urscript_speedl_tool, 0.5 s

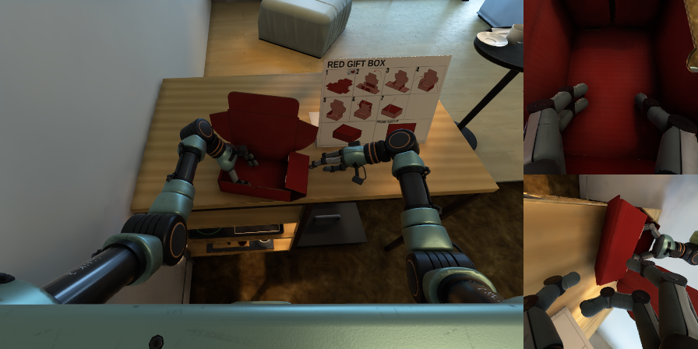R 177 620 433, -79 59 17, -62 -76 -20, 36, tips 0 -50 134, 12 30 146, -12 -22 98. L -42 690 448, 59 80 -4, -17 8 -98, 67, tips 0 43 145, 12 -40 147, -12 -41 146. Base. Head 0 57. Camera 1533, 0 84 54, 100 0 0

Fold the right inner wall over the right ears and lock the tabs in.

speedl(in_tool([0.000, 0.001, 0.000, 0.00, 0.00, 0.00]), a=5) # right
rq_move(181) # right
set_thumb([0.000, 0.000, 0.000]) # right
set_index([0.000, 0.000, 0.000]) # right
set_middle([0.000, 0.000, 0.000]) # right
speedl(in_tool([0.006, 0.003, 0.019, 0.08, -0.01, -0.13]), a=5) # left
rq_move(128) # left
set_thumb([0.000, -0.005, 0.003]) # left
set_index([0.000, 0.000, 0.000]) # left
set_middle([0.000, 0.000, 0.000]) # left
set_base([0.000, 0.000, 0.000])
set_head([0.00, 0.00])
